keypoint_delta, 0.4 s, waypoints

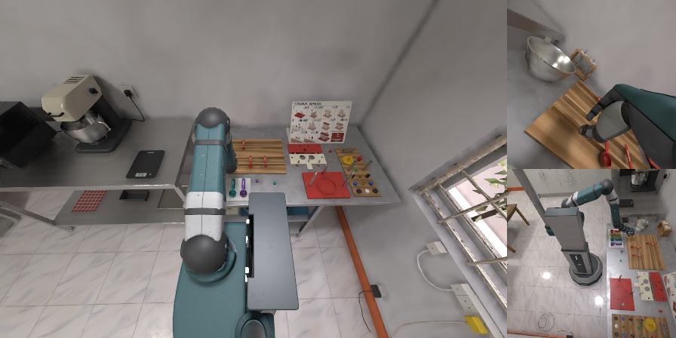R -135 835 681, 1 97 26, -1 -26 97, 5, tips 16 33 125, 15 61 126, 6 44 74. Base. Head -90 53. Camera 922, 0 80 60, 100 0 0

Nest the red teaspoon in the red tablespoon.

R499500500500499504500501496t500500500i500500500m500500499 B409500497
